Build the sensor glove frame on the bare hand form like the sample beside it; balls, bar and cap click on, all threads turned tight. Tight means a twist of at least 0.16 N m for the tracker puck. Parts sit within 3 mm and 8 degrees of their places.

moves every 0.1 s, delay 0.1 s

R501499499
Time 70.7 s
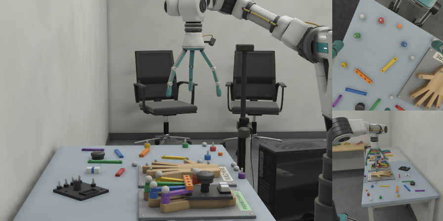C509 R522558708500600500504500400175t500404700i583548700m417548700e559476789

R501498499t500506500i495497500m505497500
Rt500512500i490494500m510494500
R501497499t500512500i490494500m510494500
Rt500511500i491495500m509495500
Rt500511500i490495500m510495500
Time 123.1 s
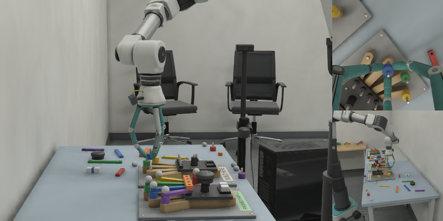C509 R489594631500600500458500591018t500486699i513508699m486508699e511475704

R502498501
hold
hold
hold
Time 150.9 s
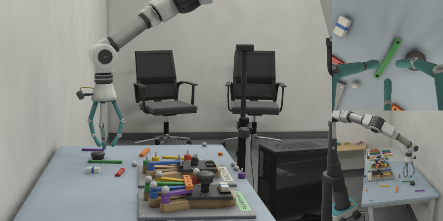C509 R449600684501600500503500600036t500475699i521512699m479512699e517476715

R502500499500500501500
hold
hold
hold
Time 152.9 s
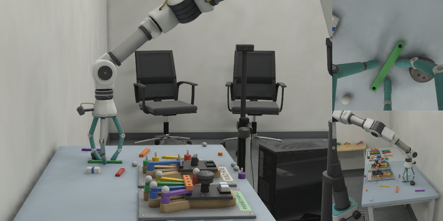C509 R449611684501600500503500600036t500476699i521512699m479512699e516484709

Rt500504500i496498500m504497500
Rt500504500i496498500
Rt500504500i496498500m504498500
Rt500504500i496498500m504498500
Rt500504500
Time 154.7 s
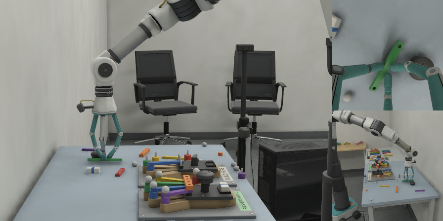C509 R449606683500600500503500600012t500485699i509506699m490507699e517480712

R525450481500501500500t500502500i500499500m500499500
R536455472t500501500i501499500
R547465463500501500500m499499500
R552476458i501500500
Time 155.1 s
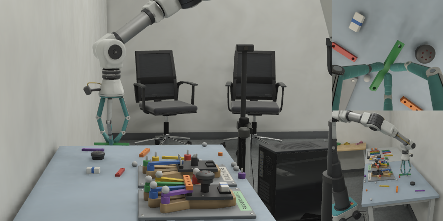C509 R459592676499600500504500600013t500485699i510507699m490507699e519470721

R555486455500502499500m499500500
R556493455i501500500
R557497454500502499500e497498496
R557499455
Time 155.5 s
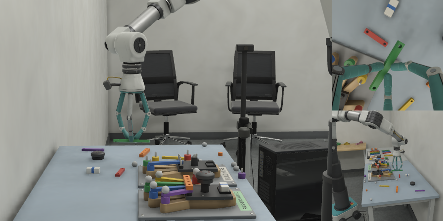C509 R475589663500600500506500600014t500485699i511507699m489507699e520468723

R554500457
R550501461500501499500
R539503469
R529504477
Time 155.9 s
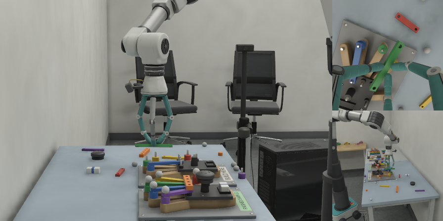C509 R494589647500600500507500600014t500485699i511507699m489507699e518469719

R517504487499501500500
hold
hold
R501498500500500500500
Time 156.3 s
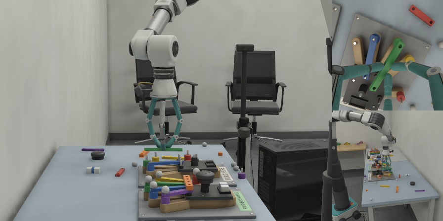C509 R498591644500600500508500600014t500485699i511507699m489507699e517470717

hold
hold
R501503500501500499500
R500507500502500497500
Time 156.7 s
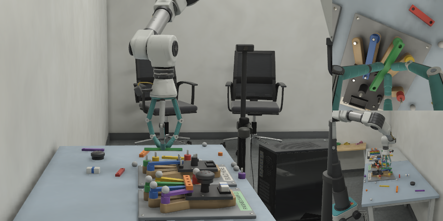C509 R498591644500600500508500600014t500485699i511507699m489507699e517470717

R500511500
R501511499502500498500
R502510499
R502508500
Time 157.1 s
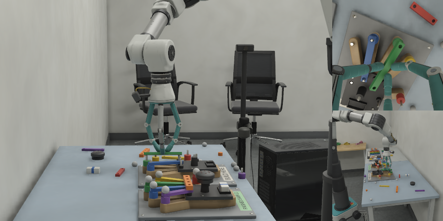C509 R498594644503600502508498600014t500485699i511507699m489507699e516472715

hold
R501502500
hold
hold
R502494500
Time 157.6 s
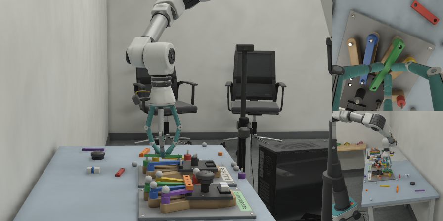C509 R498596644503600502508497600014t500485699i510507699m489507699e515473714

R502489500
R502484500
R501482500
R501486500
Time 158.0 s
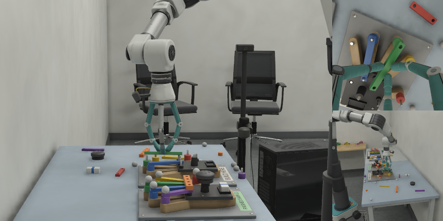C509 R498593644503600502508497600014t500485699i511507699m489507699e516472715

hold
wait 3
R502499499
hold
R501501498502500499500
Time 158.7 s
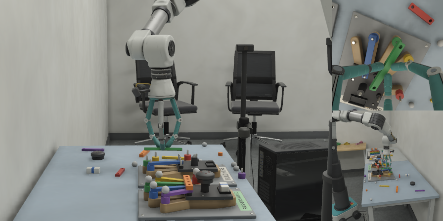C509 R498590644503600502508497600014t500485699i511507699m489507699e516471716

R501504498504500498500e494503488
R501508498505500498500e492503484
R501511498504500498500e493504485
R501512499503500499500e496506489
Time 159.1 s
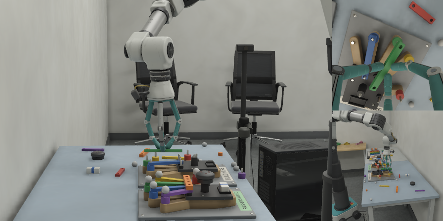C509 R498592644505600506507493599014t500485699i511507699m489507699e514472711

R501510500
R502506500
hold
hold
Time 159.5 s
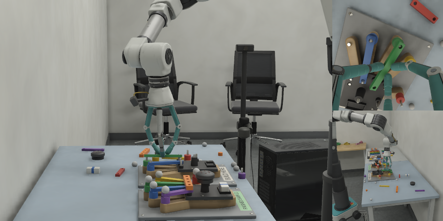C509 R498596644506599508507491599014t500485699i511507699m489507699e513473709

R502502500
R501505500
R501507500
R501508500t500500501m499500500
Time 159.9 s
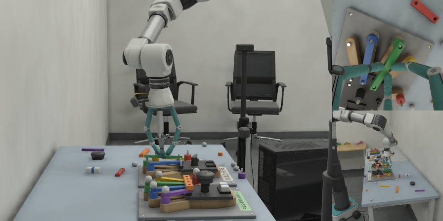C509 R498596644506599508507491599014t500485699i510507698m489507699e513474709

R501505500t500498500i503500500m497501500
Rt500495500i506502501m494503501
Rt500494500i509504501m493504501
Rm494503501
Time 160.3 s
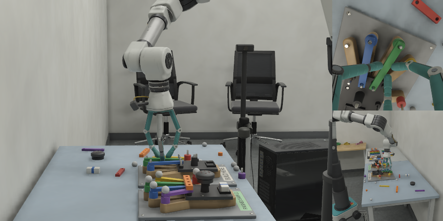C509 R498599644506599508507491599023t500481699i514509699m485509699e513475708

hold
R502497500
R502491501
R503485506t500498500i502501500m498501500
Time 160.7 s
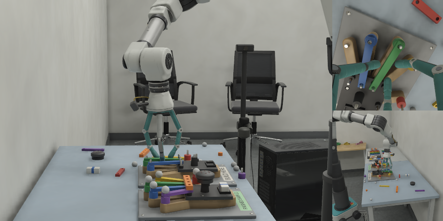C509 R498599644506599508507491599032t500478700i519511700m481511700e513474708

R505484521499502501500
R508486538498503502500
R512491554498504502500
R514494563497504502500
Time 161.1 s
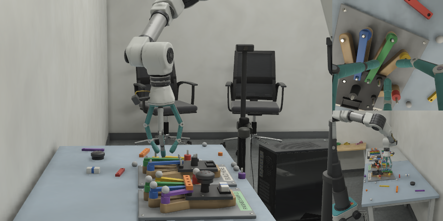C509 R499594652505600507510493599036t500476700i521512700m479512700e518470719

R515496567498504502500
R515498568497505502500
R515500567497505502500
R514503567497505502500
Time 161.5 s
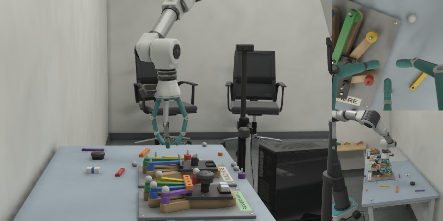C509 R503594674502600503515496599036t500476700i521512700m479512700e530463736

R513508562498504502500
R511512555498503502500
R509517539499502501500
R506517523499502501500
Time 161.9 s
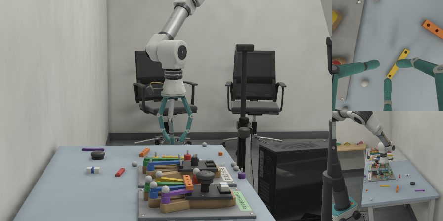C509 R506596692501600501519499598036t500476700i521512700m479512700e538458744

R504513510
hold
hold
hold
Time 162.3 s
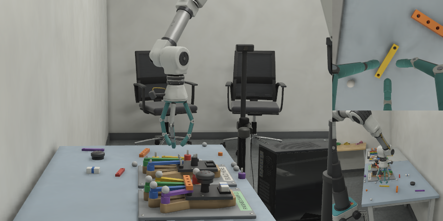C509 R507601698500600500521500598036t500476700i521512700m479512700e539458744

hold
R502505499
R502512499
R503518499
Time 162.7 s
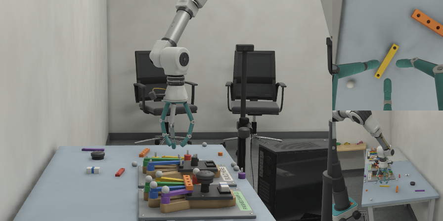C509 R507603698500600500521500598036t500476700i521512700m479512700e538459743

R502520499
R502519499
R502517499
R502511500
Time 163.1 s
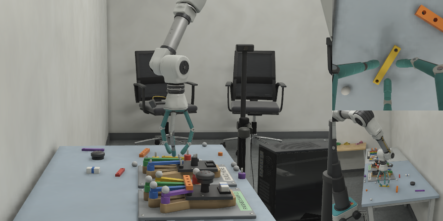C509 R507609698500600500521500598036t500476700i521512700m479512700e535462741

R502505500
hold
Rt500503500i497498500m503498500
Rt500506500i495497500m505497500
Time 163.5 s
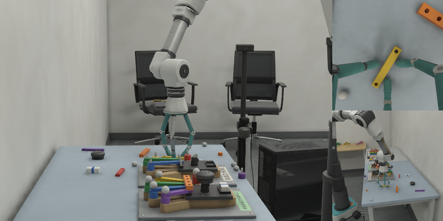C509 R507611698500600500521500598035t500477700i521512700m479512700e534463740

Rm505497500
Rt500505500i495497500m505497500
Rt500503499i497498499m503498499
Rt500505498i494497498m506497498
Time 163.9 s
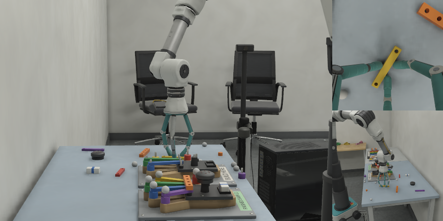C509 R507611698500600500521500598021t500483700i515509699m485508700e534463740

Ri495497498m506497498
Rt500505499
hold
hold
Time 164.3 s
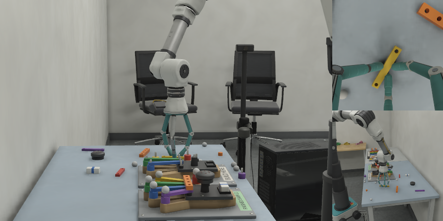C509 R507611698500600500521500598017t500484699i512508698m489508699e534463740

Rt500504499
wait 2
R502491499
R502481498
R501466495
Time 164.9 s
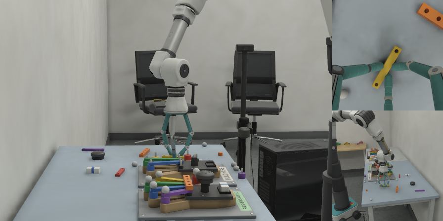C509 R507609698500600500521500598016t500485699i512508698m489508699e535462741

R500456489500501500500
R499451476500503500500
R496453462500504500500
R494464448501506500500
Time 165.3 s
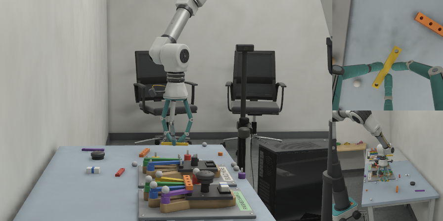C509 R507595692500600500523500597016t500485699i512508698m489508699e539457745

R492476439501507500500
R492487434501507501500
R492494433500507501500
R493499436500507501500e466519462
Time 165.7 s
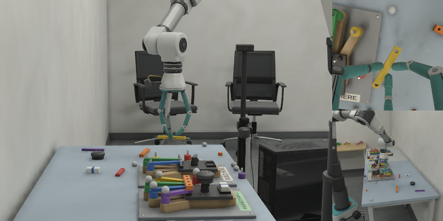C509 R504589674499600500530500595016t500485699i512508698m489508699e533460740

R493501442500507501500
R494503454500505501500
R497504468500504501500
R500504483
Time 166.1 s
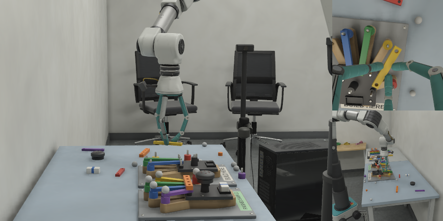C509 R501590654499600501537500593016t500485699i512508698m489508699e522467725

R501501492
hold
hold
hold
hold
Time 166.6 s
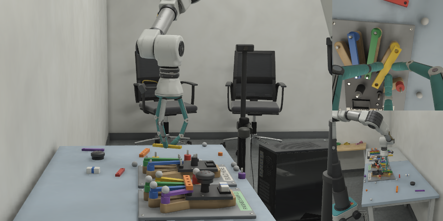C509 R501591652498600500538500593016t500485699i512508698m489508699e520468723

hold
hold
R501499501
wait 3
R502504499
R502509499500501500500
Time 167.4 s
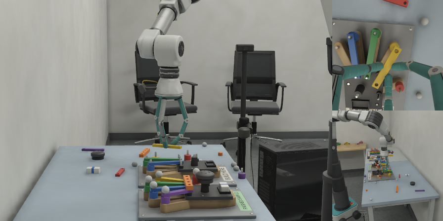C509 R501591653498600500538500593016t500485699i512508698m489508699e521468724

R502512499
R502511500
R502509500
R502507500
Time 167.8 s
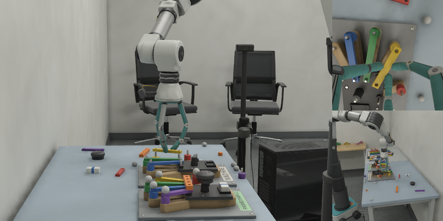C509 R501595653498600501539500592016t500485699i512508698m489508699e520469722

R501504500
hold
hold
hold
R502502500m502496499
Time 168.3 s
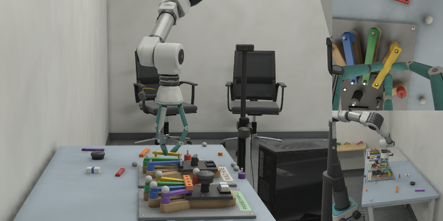C509 R501596653498600500539500592016t500485699i512508698m489508699e520470721

R502505500
R502507500
R501506499m502497499
R501504499t500501500i500499500m500499500
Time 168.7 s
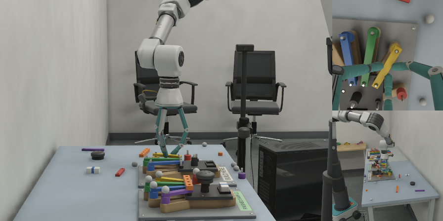C509 R501599653498600501539500592016t500484699i512508698m489508699e519471721

Rt500497500i504501501m495501500
Rt500494500i507503501m492503501
Rt500494500i507503501m492503501
hold
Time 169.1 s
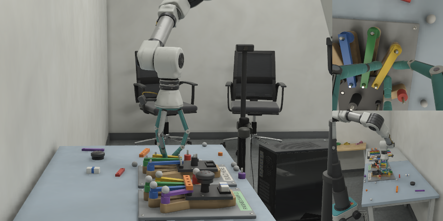C509 R501599653498600500539500592027t500480699i517510699m483510699e519472720

R502497500m499501500
R501491500
R500484500500502500500t500498500i502501500m498501500
R495480499500507500500m498501500
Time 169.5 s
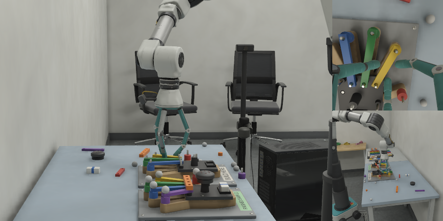C509 R501598653498600500539500592033t500477699i520512700m480512700e519471721

R490481499500512500500
R485485499500518500500
R481490499500521500500
R480494499500523500500
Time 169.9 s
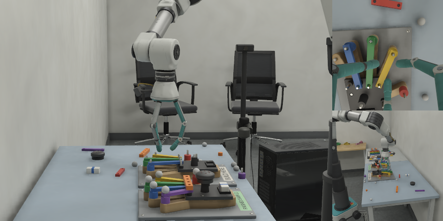C509 R497593652498600501552500586036t500476699i521512700m479512700e520469722

R479497499500523500500
R480498499499523500500
R480498499499523500500
R480498500499523500500
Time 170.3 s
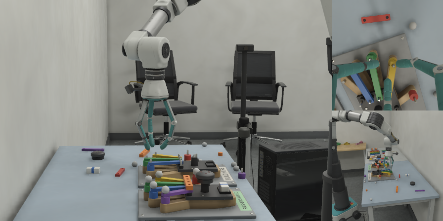C509 R489592652499600500575500566036t500476699i521512700m479512700e519470720

R480498499500523500500
R479499499500523500500e495500492
R479499499500523500500
R479499499500523500500
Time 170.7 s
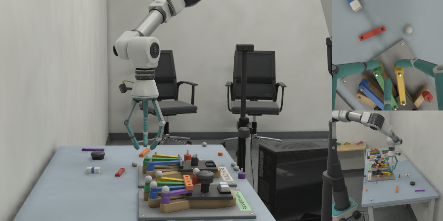C509 R482592652500600500588500547036t500476699i521512700m479512700e518471719

R480498499500523500500
R480498500500523500500
R480499500500523500500
R480502499500523500500
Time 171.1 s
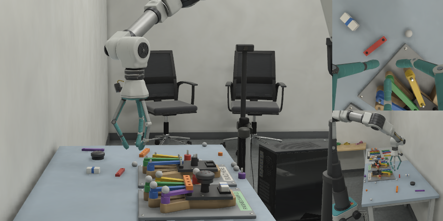C509 R475592652500600500598500521036t500476699i521512700m479512700e516471716

R480505499500522501500
R481511499500521501500
R484517499500519501500
R489520500500514500500
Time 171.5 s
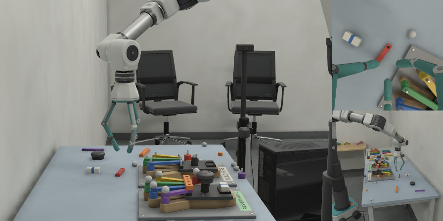C509 R468595651500600500600500496036t500476699i521512700m479512700e515473712

R494520500500508500500
R498514500
hold
R502501500
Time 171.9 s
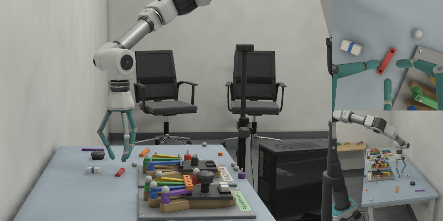C509 R465601651501600500599499486036t500476699i521512700m479512700e514478708

hold
hold
R502505500
R502512499
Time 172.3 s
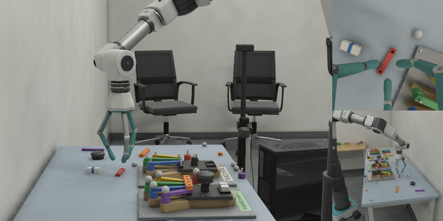C509 R465602652500600500599500486036t500476699i521512700m479512700e514478707

R502518499
R502519499
R502518499
R502516500
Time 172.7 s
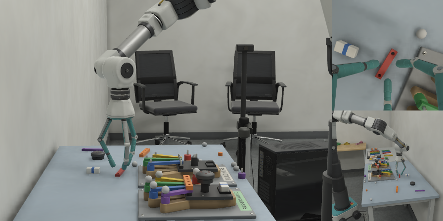C509 R465608651501600500599499486036t500476699i521512700m479512700e514481705

R502510500
R502505500
hold
Rt500502500i498498500m503498500
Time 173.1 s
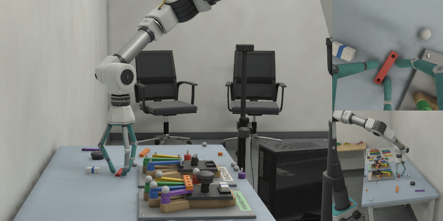C509 R465612651500600500599500486036t500476699i521512700m479512700e514483703

Rt500505500i496497500m505497500
Ri496497500
Rt500505500i495498500m505497500
Rt500505500i496498500
